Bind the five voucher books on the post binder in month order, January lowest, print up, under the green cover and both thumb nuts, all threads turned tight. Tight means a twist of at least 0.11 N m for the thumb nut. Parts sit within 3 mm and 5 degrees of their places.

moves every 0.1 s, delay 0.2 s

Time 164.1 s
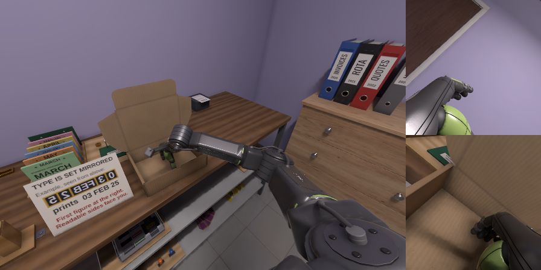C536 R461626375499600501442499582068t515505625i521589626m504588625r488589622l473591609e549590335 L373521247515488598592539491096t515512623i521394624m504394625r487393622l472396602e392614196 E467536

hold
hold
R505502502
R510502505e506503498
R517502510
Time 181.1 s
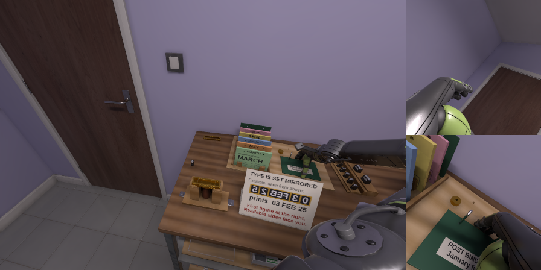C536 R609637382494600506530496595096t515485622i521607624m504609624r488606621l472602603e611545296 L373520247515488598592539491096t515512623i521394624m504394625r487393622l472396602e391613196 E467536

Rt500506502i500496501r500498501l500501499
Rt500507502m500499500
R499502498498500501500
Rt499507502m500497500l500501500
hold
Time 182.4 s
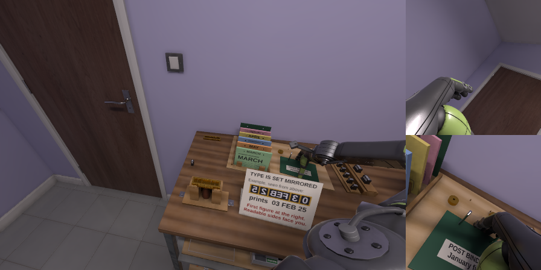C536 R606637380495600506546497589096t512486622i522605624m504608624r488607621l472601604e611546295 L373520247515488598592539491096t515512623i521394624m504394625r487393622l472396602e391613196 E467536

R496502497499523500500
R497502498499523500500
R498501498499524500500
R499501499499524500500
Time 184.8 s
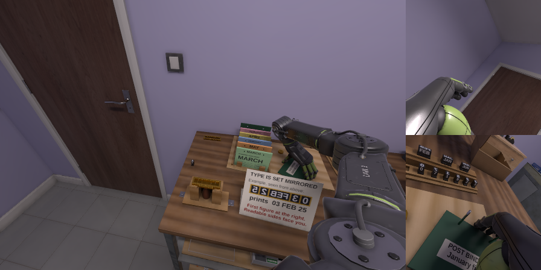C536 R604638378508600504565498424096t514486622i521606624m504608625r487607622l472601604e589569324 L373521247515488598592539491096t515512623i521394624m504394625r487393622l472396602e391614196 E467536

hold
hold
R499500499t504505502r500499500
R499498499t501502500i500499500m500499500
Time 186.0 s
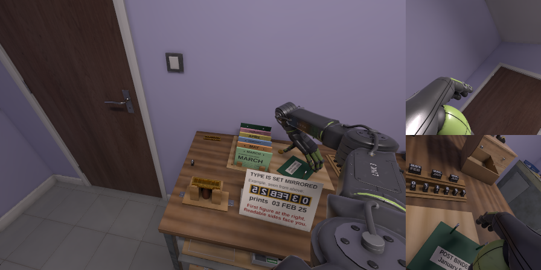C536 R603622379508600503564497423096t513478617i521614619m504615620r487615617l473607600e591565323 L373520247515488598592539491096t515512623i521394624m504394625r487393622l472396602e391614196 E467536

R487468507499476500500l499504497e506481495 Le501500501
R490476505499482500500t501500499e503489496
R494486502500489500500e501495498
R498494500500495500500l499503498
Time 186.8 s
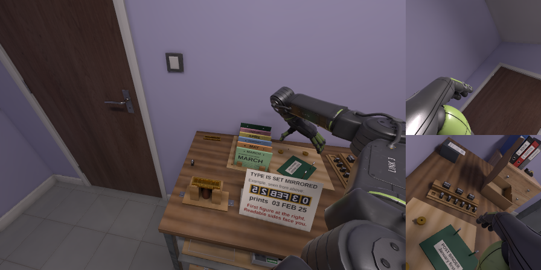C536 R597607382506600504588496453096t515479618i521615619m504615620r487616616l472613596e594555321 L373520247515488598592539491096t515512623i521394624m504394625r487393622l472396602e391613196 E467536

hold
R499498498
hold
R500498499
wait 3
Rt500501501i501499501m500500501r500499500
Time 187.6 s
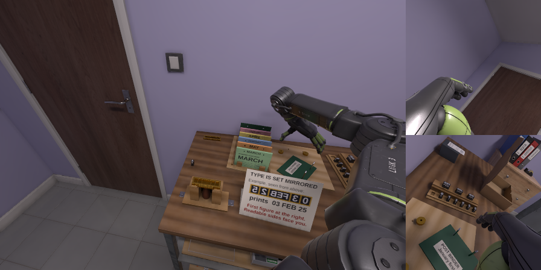C536 R597607382506600504588496452096t515479618i521615619m504615620r487616616l472613596e594555321 L373520247515488598592539491096t515512623i521394624m504394625r487393622l472396602e391613196 E467536

Rt500503503i502496503m501498502r500483503l501494504
Rt500507504i502493504m502494503r501444493l502466511
Rt500509504i502492504m502492504r502429465l506434495
Rt500507503i501494503m502493504r502447452l507435465
Rr502479457l505462454
Rl501490468
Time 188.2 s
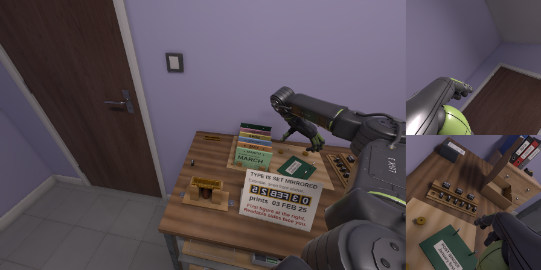C536 R597607382506600504588496452096t515484621i523609623m505610623r488562609l474577607e594555321 L373520247515488598592539491096t515512623i521394624m504394625r487393622l472396602e391613196 E467536

Rl500500488
Rt500504501i500494501m500495500l501500496
R496497501500494500500t500511501i500485501m500488500
R491496503499488500500i500485501
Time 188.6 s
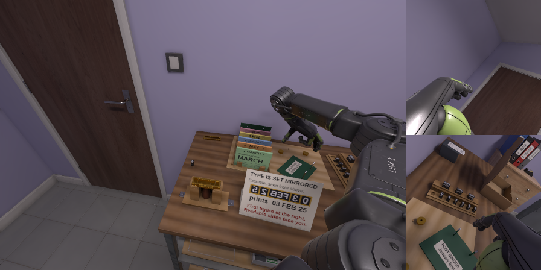C536 R597607382506600504588496452096t515488623i523606624m507606626r490541567l478539562e594555321 L373520247515488598592539491096t515512623i521394624m504394625r487393622l472396602e391613196 E467536

R487495505499483500500t500513500i501488500m500489500
R484494506499479500500t500512500i501489500m500488500
R482493508499475500500t500513500i500489500m500488500
R480493509499472501500t500513500i500488500m500488500
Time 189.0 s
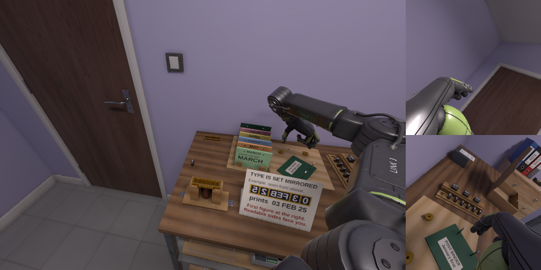C536 R593606384506600504594496467077t515500624i523590625m506594626r490540566l479539560e594555320 L373520247515488598592539491096t515512623i521394624m504394625r487393622l472396602e391613196 E467536

R479493510499471501500t500512500i500488500m500488500
R479493510499471500500t500510500i500488500m500488500
R479493509498471500500t500509500i500487500m500487500
R479493509498471500500t500509500i500494500m500488500
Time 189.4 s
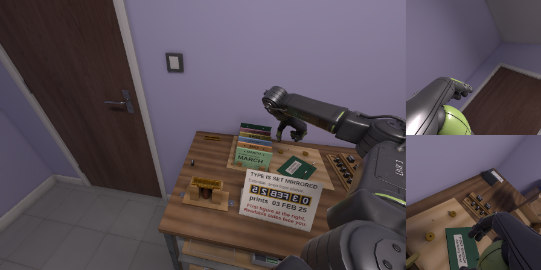C536 R585603388503600504600496508047t515516624i524575626m506579626r490540566l479539560e596555319 L373520247515488598592539491096t515512623i521394624m504394625r487393622l472396602e391613196 E467536

R479493509499471501500t500510500i500495500m500494500
R480493510499471501500t500501499i500497499m500498499
R480493510499471500500t501513497i499491498m500492497r500500498l500501498
R479493509499471500500t500503499i500498499m500497499r500500499l500501500
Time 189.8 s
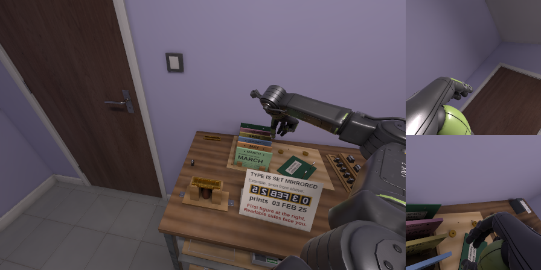C536 R576601393502600503586497550023t515527624i524565626m506565626r490540566l479539560e598556317 L373520247515488598592539491096t515512623i521394624m504394625r487393622l472396602e391613196 E467536

R480494509498472501500t501514497i499494499m499493498r500500498l500500499
R482494509498474501500t499497501i500504501m500503501r500500501l500500501
R484494507499478500500t500503500i500499500m500499500r500499500l500499500
R487495505500482500500t499493502i501505501m500504502r500500501l500500501
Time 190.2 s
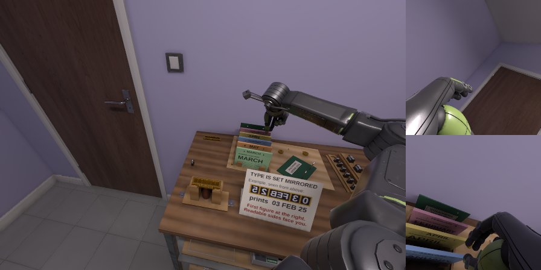C536 R567598398501600501556499583010t516534623i523559624m506560624r490540565l479540559e599556316 L373520247515488598592539491096t515512623i521394624m504394625r487393622l472396602e391613196 E467536

R491497503500487500500m500502501
R495498501500493500500
R498498500500497501500
hold
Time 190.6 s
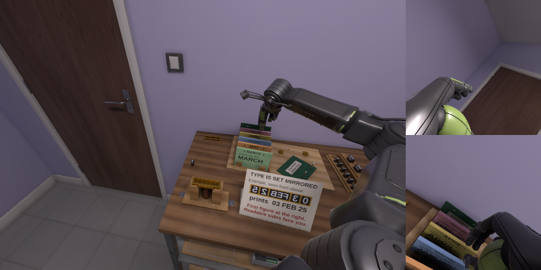C536 R561597401501600500531500595014t515532624i524562625m506562625r490540566l479539559e599555316 L373520247515488598592539491096t515512623i521394624m504394625r487393622l472396602e391613196 E467536

R500498499500500500500
hold
R500500499
R500508499
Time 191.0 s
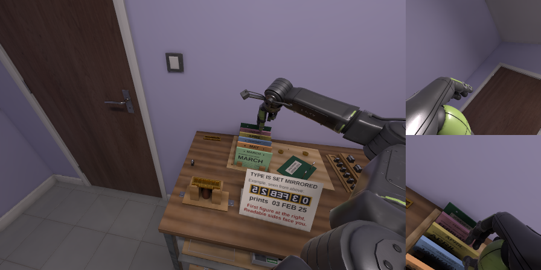C536 R560596401500600500528500596017t515531624i524563625m506563625r490540566l478539560e599555316 L373520247515488598592539491096t515512623i521394624m504394625r487393622l472396602e391613196 E467536

R500517498500501500500
R500524498
R499528498500501500500
R499527498
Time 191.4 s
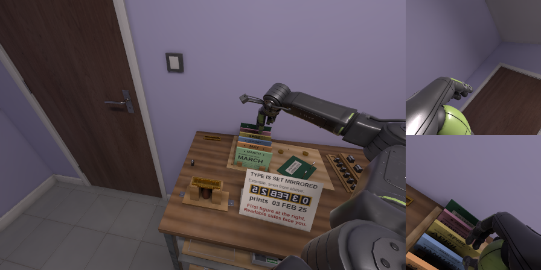C536 R560602401500600500529500596017t515531624i524563625m506563625r490540566l478539560e599556316 L373520247515488598592539491096t515512623i521394624m504394625r487393622l472396602e391613196 E467536

R499524498501501500500
R500518498
R500512499
R500505499
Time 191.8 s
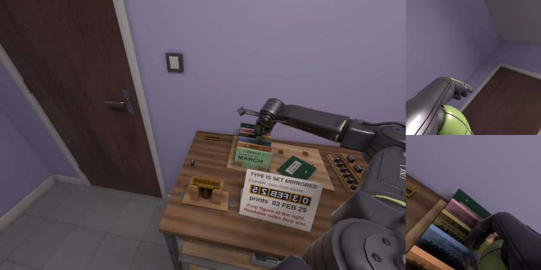C536 R560612401501600500530500595017t515531624i524563625m506563625r490540566l478539560e599557316 L373520247515488598592539491096t515512623i521394624m504394625r487393622l472396602e391613196 E467536

R500501499
hold
Rt500504500i500496500m500496500
Ri500495500m500495500
Rt500504500
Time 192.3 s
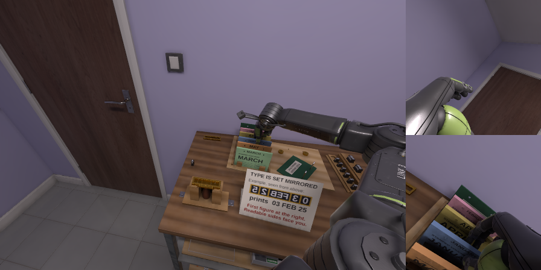C536 R560616401501600500531499595017t515531624i524563625m506562625r490540566l478539560e598558316 L373520247515488598592539491096t515512623i521394624m504394625r487393622l472396602e391613196 E467536

Rt500504500i500495500m500495500
Rt500504500i500495500m500495500
Rt500504500i500495500m500495500
Rt500502499i499498499m500499499
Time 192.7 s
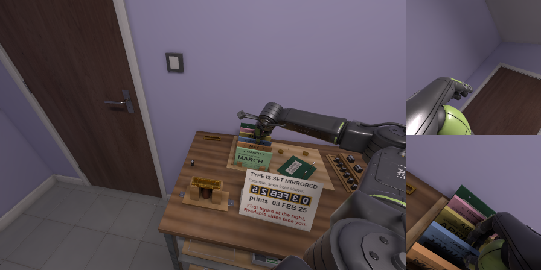C536 R560616401501600500531499595008t515535624i524558625m506557625r490540566l478539560e598558316 L373520247515488598592539491096t515512623i521394624m504394625r487393622l472396602e391613196 E467536

Rt501510496i498496498m500496497r500500498l500500499
Rt502517493i498493496m499493495r500500497l501500497
Rt502520492i498491496m499491495
Rt502519493m499491496r500500497l501501497
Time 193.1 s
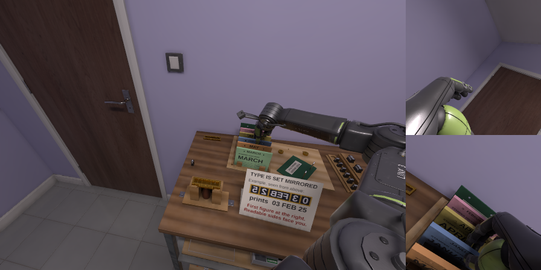C536 R560616401501600500531499595005t515536624i524555625m506556625r490540566l478539559e598558316 L373520247515488598592539491096t515512623i521394624m504394625r487393622l472396602e391613196 E467536

Rr500500497l501500498
Rl500500498
Rr500500497l500500498
hold
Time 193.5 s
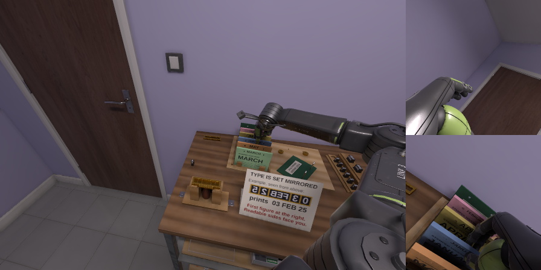C536 R560616401501600500531499595003t515537624i524555625m506555625r490540561l479540555e598558316 L373520247515488598592539491096t515512623i521394624m504394625r487393622l472396602e391613196 E467536

Rt502518493r500501497l500501498
hold
R500497499
R500490499r500501498l500501498
R500480499
R501467498
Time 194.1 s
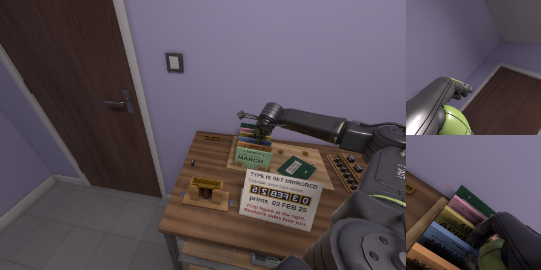C536 R560616401501600500531499595003t515537624i524555625m506555625r490541558l479541553e598558316 L373520247515488598592539491096t515512623i521394624m504394625r487393622l472396602e391613196 E467536

R503457498r499501499
R506451496499501501500
R510450493499503503500
R516459487499509508500
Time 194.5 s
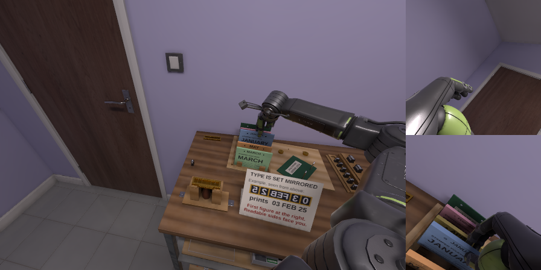C536 R561603400500600501531499595003t515537624i524555625m506555625r490542556l478541551e599557315 L373520247515488598592539491096t515512623i521394624m504394625r487393622l472396602e391613196 E467536

R521472480498515513500
R525486474496520518500
R527495470495524521500
R528501469496526522500e519512468 Le500500500
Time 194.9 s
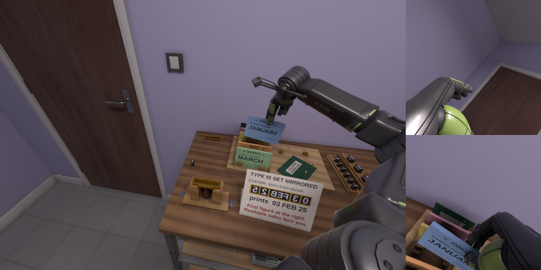C536 R567586395488599499542506590003t515537624i524555625m506555625r490542556l478541551e603556311 L373521247515488598592539491096t515512623i521394624m504394625r487393622l472396602e391613196 E467536

R527504469496526523500e518515465
R525508470495525523500e515516465
R524510471495525523500
R522514473496525523500
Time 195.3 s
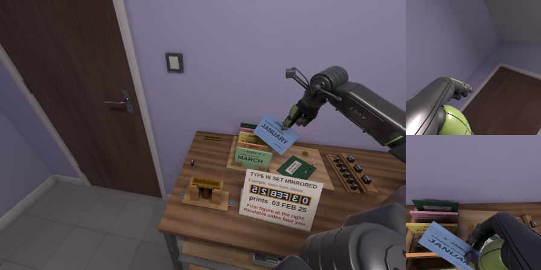C536 R578586382456590504567530568003t515537624i524555625m506555625r490542556l478541551e611561297 L373520247515488598592539491096t515512623i521394624m504394625r487393622l472396602e391613196 E467536

R520516474495526522500
R518518476495526522500e505519464
R516519478496525523500e502522465
R514520480496525523500e499523467
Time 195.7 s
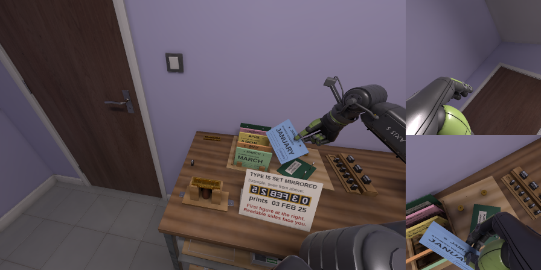C536 R587592371432570521572559537003t515537624i524555625m506555625r490542556l478541551e616568280 L373521247515488598592539491096t515512623i521394624m504394625r487393622l472396602e391614196 E467536

R512520482495525523500
R509521485496525523500
R507521488496525522500
R504519490496524521500e492521477
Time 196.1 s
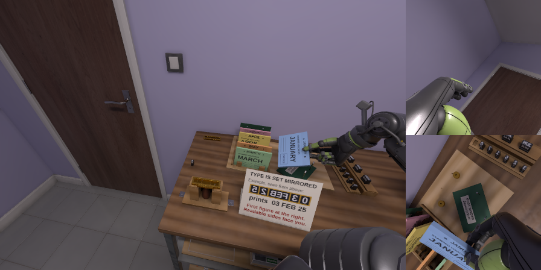C536 R593601363424546546555583507003t515537624i524555625m506555625r490542556l478541551e615577266 L373520247515488598592539491096t515512623i521394624m504394625r487393622l472396602e391613197 E467536

R501518492496523520500e490523481
R500513496497517515500
R500508498498510509500
R499504499499505505500
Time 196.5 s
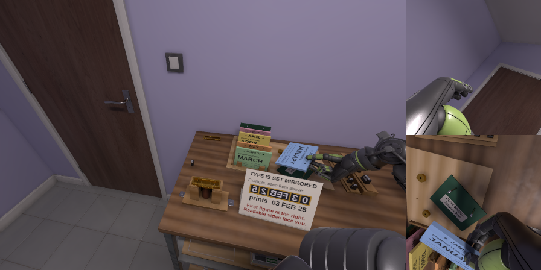C536 R595609359434526571523596486003t515537624i524555625m506555625r490542556l478541551e612586255 L373520247515488598592539491096t515512623i521394624m504394625r487393622l472396602e391613197 E467536

hold
hold
hold
hold
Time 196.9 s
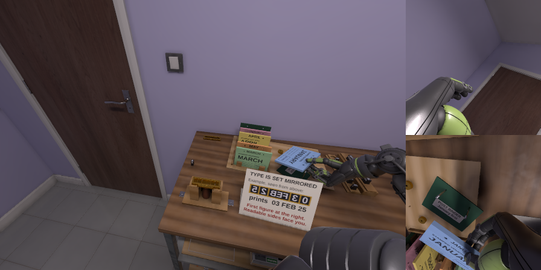C536 R596611359440521577512598483003t515537624i524555625m506555625r490542556l478541551e611589253 L373520247515488598592539491096t515512623i521394624m504394625r487393622l472396602e391613197 E467536

R499499502
hold
hold
hold
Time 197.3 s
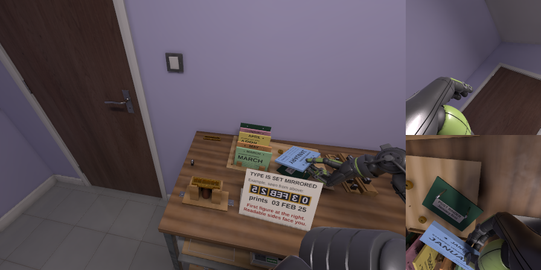C536 R596611359439521577512598483003t515537624i524555625m506555625r490542556l478541551e611589253 L373520247515488598592539491096t515512623i521394624m504394625r487393622l472396602e391613197 E467536

R506505504501500500500
R513512508502499501500
R517516512503499502500
R520518513504499502500e496511512
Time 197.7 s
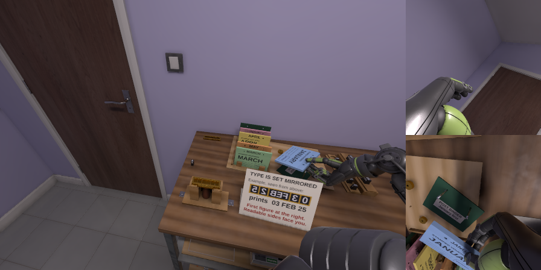C536 R597612360439521577513598484003t515537624i524555625m506555625r490542556l478541551e611589254 L373520247515488598592539491096t515512623i521394624m504394625r487393622l472396602e391613197 E467536

R520519513504499502500e495512514
R517518511503499502500e496509514
R511515508502499501500
R505512504501500500500
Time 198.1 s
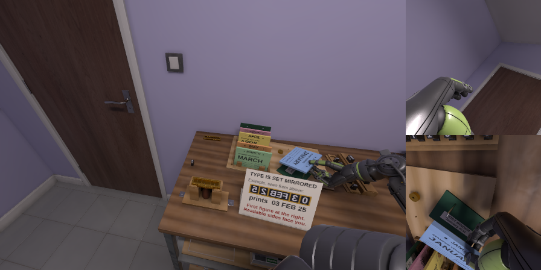C536 R605621365437514576509599489003t515537624i524555625m506555625r490542556l478541551e609593259 L373520247515488598592539491096t515512623i521394624m504394625r487393622l472396602e391614197 E467536

R501507501t501518493i498492497r500501500
R500504500
R499503500
R499502500
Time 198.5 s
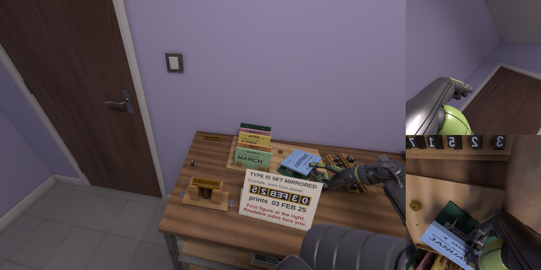C536 R609626367436512576508599491003t515537624i524555625m506555625r490542556l478541551e608595262 L373521247515488598592539491096t515512623i521394624m504394625r487393622l472396602e391614196 E467536

R498502501
R497502502
R498503501
R500504500
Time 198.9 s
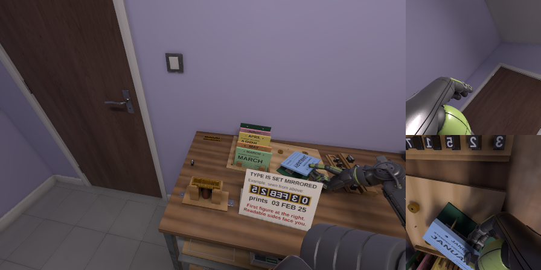C536 R609628367437512576509599491003t515537624i523556625m506554625r490543556l478541551e608596262 L373521247515488598592539491096t515512623i521394624m504394625r487393622l472396602e391614197 E467536

hold
hold
R499499500
hold
